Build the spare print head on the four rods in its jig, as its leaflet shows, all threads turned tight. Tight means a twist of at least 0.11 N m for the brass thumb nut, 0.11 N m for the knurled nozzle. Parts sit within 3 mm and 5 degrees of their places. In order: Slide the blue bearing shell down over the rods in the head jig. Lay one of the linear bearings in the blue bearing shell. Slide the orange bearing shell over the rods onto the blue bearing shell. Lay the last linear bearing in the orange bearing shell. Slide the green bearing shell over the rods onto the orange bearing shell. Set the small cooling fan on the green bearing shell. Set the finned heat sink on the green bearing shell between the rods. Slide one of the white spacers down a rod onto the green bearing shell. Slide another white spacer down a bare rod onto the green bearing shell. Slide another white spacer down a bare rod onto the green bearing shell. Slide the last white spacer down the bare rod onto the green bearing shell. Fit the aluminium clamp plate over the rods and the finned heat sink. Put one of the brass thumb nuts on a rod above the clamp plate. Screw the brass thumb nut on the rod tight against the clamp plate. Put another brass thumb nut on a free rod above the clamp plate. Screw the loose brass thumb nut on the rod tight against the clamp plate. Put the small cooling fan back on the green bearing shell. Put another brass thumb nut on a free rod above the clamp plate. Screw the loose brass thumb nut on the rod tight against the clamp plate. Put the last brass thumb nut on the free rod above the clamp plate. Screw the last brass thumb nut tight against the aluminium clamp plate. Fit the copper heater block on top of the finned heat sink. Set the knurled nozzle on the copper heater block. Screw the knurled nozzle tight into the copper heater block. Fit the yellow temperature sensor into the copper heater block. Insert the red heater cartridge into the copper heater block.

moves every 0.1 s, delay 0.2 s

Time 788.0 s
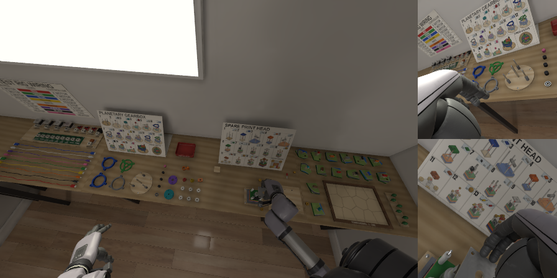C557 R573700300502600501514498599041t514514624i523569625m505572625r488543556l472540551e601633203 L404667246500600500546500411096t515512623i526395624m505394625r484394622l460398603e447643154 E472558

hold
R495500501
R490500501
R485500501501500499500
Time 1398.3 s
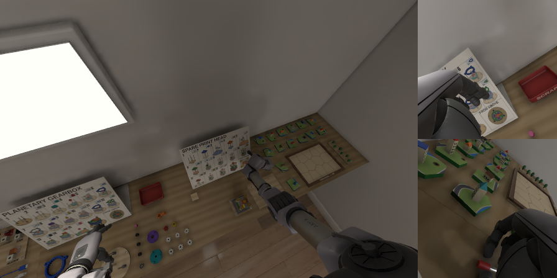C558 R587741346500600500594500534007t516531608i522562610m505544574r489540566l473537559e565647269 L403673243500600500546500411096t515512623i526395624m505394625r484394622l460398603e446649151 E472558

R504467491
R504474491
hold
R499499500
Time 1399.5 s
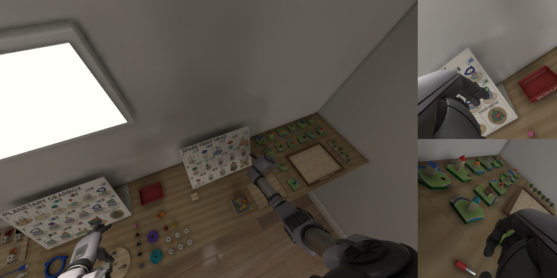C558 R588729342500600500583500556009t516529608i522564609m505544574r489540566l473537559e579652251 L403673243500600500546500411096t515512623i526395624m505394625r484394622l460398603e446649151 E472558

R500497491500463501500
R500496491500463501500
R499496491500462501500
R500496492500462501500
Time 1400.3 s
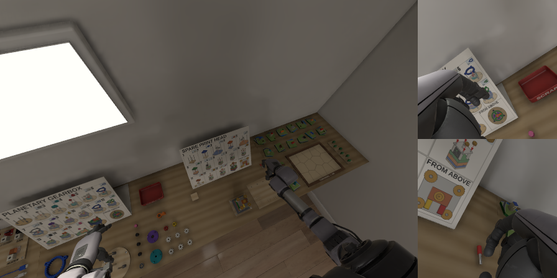C558 R588726334500600500485500599010t516529608i522564609m505544574r489540566l473537559e605643238 L403673243500600500546500411096t515512623i526395624m505394625r484394622l460398603e446649151 E472558

R500496492499461501500
R499496491499462501500
R498495491499462501500
R499495491499462501500
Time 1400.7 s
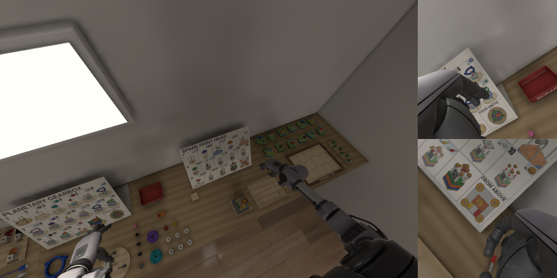C558 R588725330501600501440500580010t516529608i522564609m505544574r489540566l473537559e616635244 L403673243500600500546500411096t515512623i526395624m505394625r484394622l460398603e446649151 E472558

R499496493499465501500
R499496494499469501500
R500497495499476501500
R500498496499483501500
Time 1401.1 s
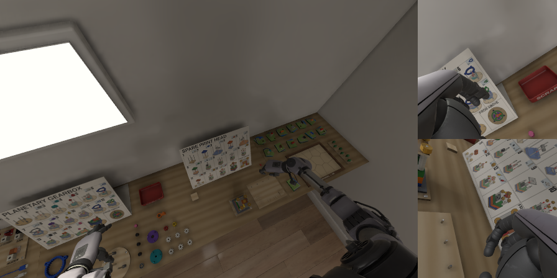C558 R587723326501600501405500531010t516529608i522564609m505544574r489540566l473537559e617631253 L403673243500600500546500411096t515512623i526395624m505394625r484394622l460398603e446649151 E472558

R500499498499490500500
hold
hold
hold
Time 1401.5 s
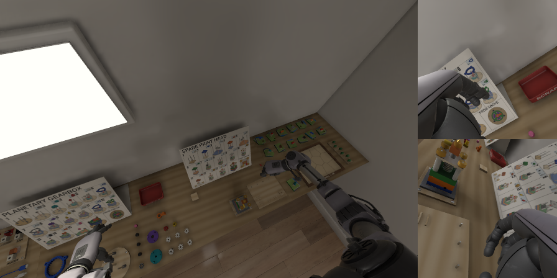C558 R587723324500600501400500504010t516529608i522564609m505544574r489540566l473537559e615632258 L403673243500600500546500411096t515512623i526395624m505394625r484394622l460398603e447649151 E472558

hold
hold
B499494507
B496481521
B493465537
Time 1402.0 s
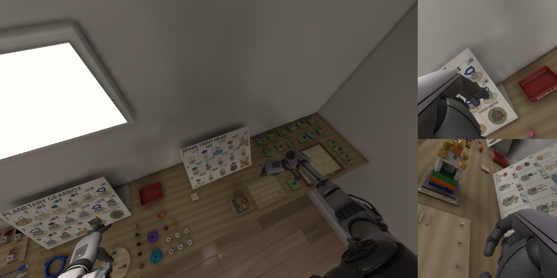C558 R587723325500600500400500504010t516529608i522564609m505544574r489540566l473537559e615632258 L403673242500600500547500411096t515512623i526395624m505394625r484394622l460398603e446649151 E472558

B492452549
B491446556
B491447555
B492454548
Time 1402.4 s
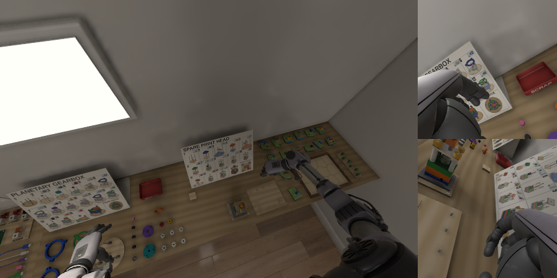C558 R595723328500600500400500501010t516529608i522564609m505544574r489540566l473537559e623633259 L413673240500600500549500413096t515512623i526395624m505394625r484394622l460398603e456649150 E472558

B494465536
B497481520
hold
hold
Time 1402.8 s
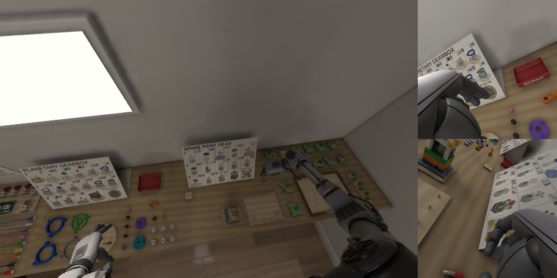C558 R592722328500600500400500503010t516529608i522564609m505544574r489540566l473537559e618632260 L408673244500600500547500412096t515512623i526395624m505394625r484394622l460398603e451648152 E472558

hold
hold
hold
hold
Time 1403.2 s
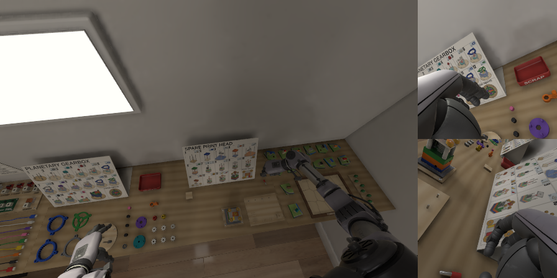C558 R591722327500600500400500504010t516529608i522564609m505544574r489540566l473537559e619632260 L407672245500600500547500411096t515512623i526395624m505394625r484394622l460398603e451648153 E472558

R498515501500494500500
R496527501500489500500
R494521501500491500500
hold
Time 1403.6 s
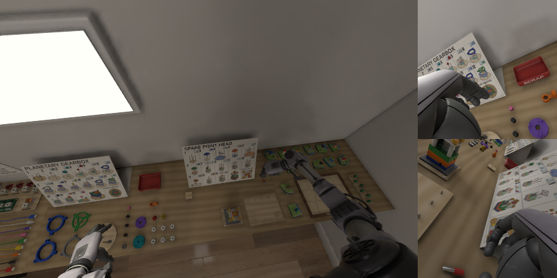C558 R591727327500600500400500498010t516529608i522564609m505544574r489540566l473537559e616634262 L407673245500600500547500411096t515512623i526395624m505394625r484394622l460398603e451648153 E472558

hold
R500500500500500500500
R499500500
R500503499
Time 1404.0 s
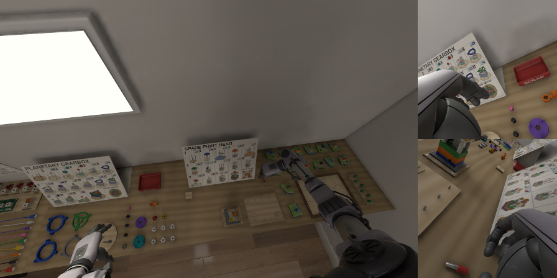C558 R590730327500600500400500493010t516529608i522564609m505544574r489540566l473537559e609637265 L407672245500600500547500411096t515512623i526395624m505394625r484394622l460398603e451648153 E472558

R501520495500501500500
R502535491
R500527492500501500500
R500509497
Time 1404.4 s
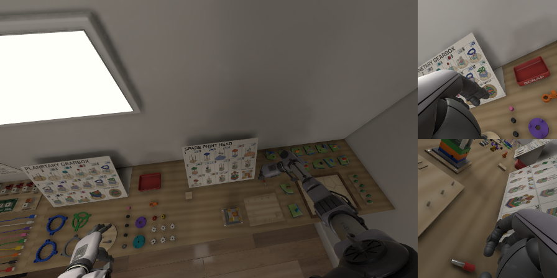C558 R591736325500600500400500494010t516529608i522564609m505544574r489540566l473537559e607638267 L407673245500600500547500411096t515512623i526395624m505394625r484394622l460398603e451648153 E472558

hold
hold
Rt500502500i500499500
Rt500505500i500496500
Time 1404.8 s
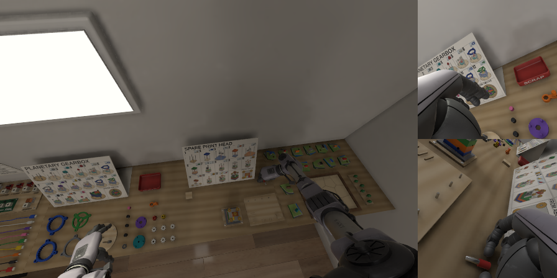C558 R591740324500600500400500494010t516529608i522564609m505544574r489540566l473537559e601639270 L407672245500600500547500411096t515512623i526395624m505394625r484394622l460398603e451648153 E472558

Rt500505500i500496500
Ri500496500
Rt500502500i500496500
Rt500502500i500496500
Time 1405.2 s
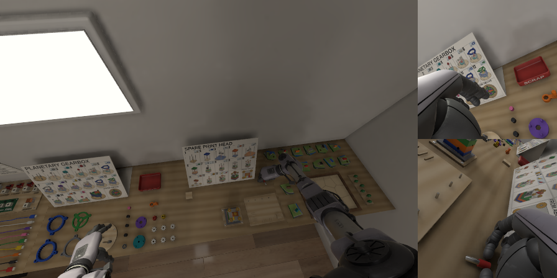C558 R591740324500600500400500494003t516534608i522560609m505544574r489540566l473537559e601639270 L407672245500600500547500411096t515512623i526395624m505394625r484394622l460398603e451648153 E472558

Rt500502500i500495500
Rt500503500i500495500
Rt500504500i500498500
Rt500501499i500499499
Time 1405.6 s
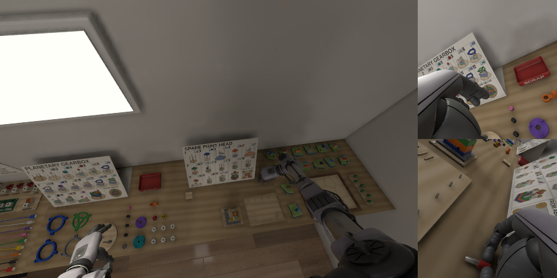C558 R591740324500600500400500494000t516536608i522555609m505544574r489540566l473537559e601639270 L407672245500600500547500411096t515512623i526395624m505394625r484394622l460398603e451648153 E472558

Rt501503498i500497497m500500497r500500497l500501498
Rl500500497
Ri500495498m500500497r500500497
Rm500500497r500500497l500500498
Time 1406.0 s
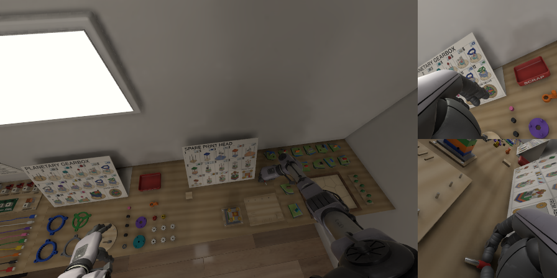C558 R591740324500600500400500494000t516536608i522555609m505544572r489540564l473538558e601639269 L407672245500600500547500411096t515512623i526395624m505394625r484394622l460398603e451648153 E472558

Rm500500497l500500498
Rt500504499m500500497r500500497l500500498
hold
R500499500500501500500m500500497r500501498l500501498
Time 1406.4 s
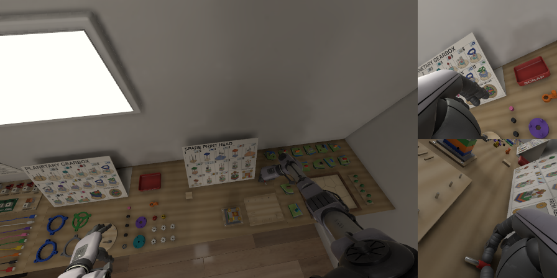C558 R591740324500600500400500494000t516536608i521554610m505544568r489540561l473538555e601639270 L407672245500600500547500411096t515512623i526395624m505394625r484394622l460398603e451648153 E472558

R500491496500508499500
R498482491500515499500
R496480482500525498500t501504498m500501499r500501499l500501499
R493482479501533497500
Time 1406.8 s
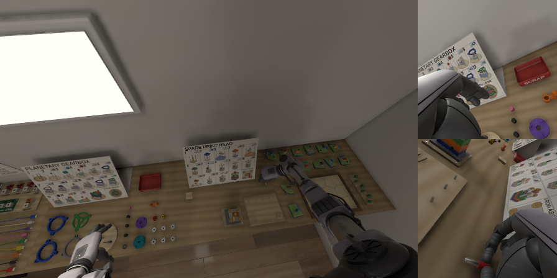C558 R591738323501600500400501502000t515536608i521554610m505544565r488541558l473538553e605640266 L407672245500600500546500411096t515512623i526395624m505394625r484394622l460398603e451648152 E472558

R492486476500537497500
R492487477500538498500
R492488478500538498500
R492488478500537498500
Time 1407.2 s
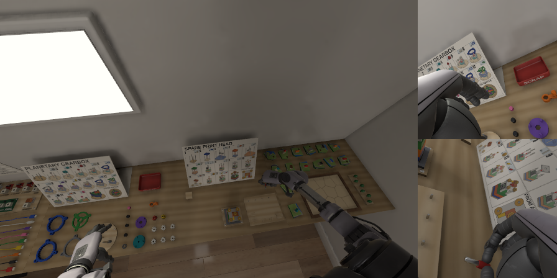C558 R588731314506600498412506548000t516536608i521554610m505545564r488542557l472539552e621635244 L407672245500600500547500411096t515512623i526395624m505394625r484394622l460398603e451648152 E472558

R492488478500538498500
R493488477499539497500
R494490477498540497500
R494490478498540498500
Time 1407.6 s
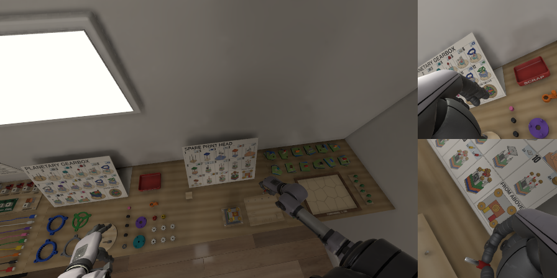C558 R585725304506600493451509587000t516536608i521554610m505545564r488542557l472539552e620635223 L407672245500600500547500411096t515512623i526395624m505394625r484394622l460398603e451648153 E472558

R494490477497540498500
R495490477497539498500
R495490478497539499500
R494491477497539500500
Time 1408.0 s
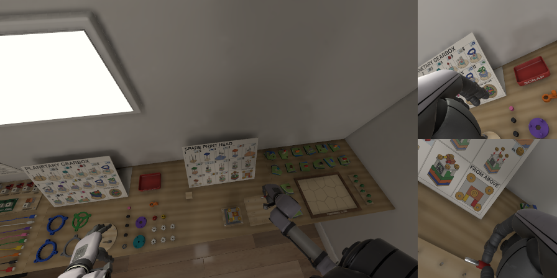C558 R582721294502599486507514599000t516536608i521554610m505545564r488542557l472539552e610638208 L407672244500600500547500411096t515512623i526395624m505394625r484394622l460398603e451648153 E472558

R494491477496538500500
R494491476496539500500
R495491476497538501500
R495491475497539502500
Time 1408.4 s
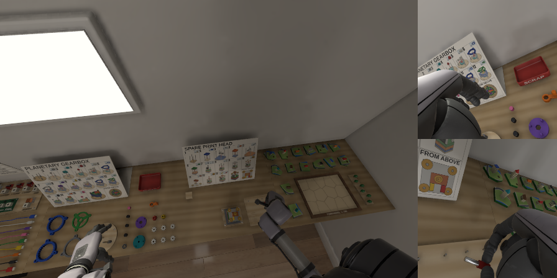C558 R579716284492598483559518579000t516536608i521554610m505545564r488542557l472539552e597641199 L407672244500600500547500411096t515512623i526395624m505394625r484394622l460398603e451648153 E472558

R496494482497529501500
R498497493498513500500
hold
hold
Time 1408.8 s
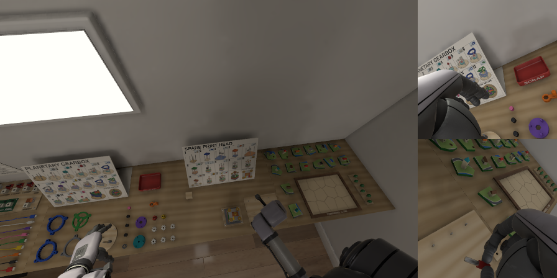C558 R577713276482598486588522542000t516536608i521554610m505545564r488542557l472539552e587643195 L407672245500600500547500411096t515512623i526395624m505394625r484394622l460398603e451648153 E472558

R499500498499502500500
R497497490499516501500
R496493481499530502500
R495492478499533503500
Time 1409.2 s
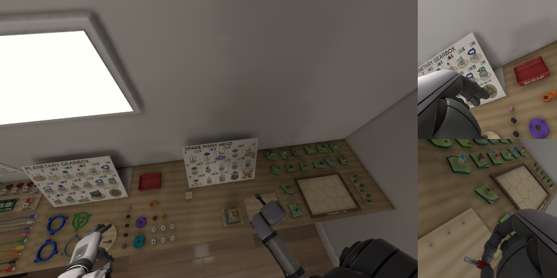C558 R577713275482597486590522538000t516536608i521554610m505545564r488542557l472539552e587643195 L407672245500600500547500411096t515512623i526395624m505394625r484394622l460398603e451648153 E472558

R496493480498529503500
R496494485499523502500
R497496490499516501500
R499499494499508500500
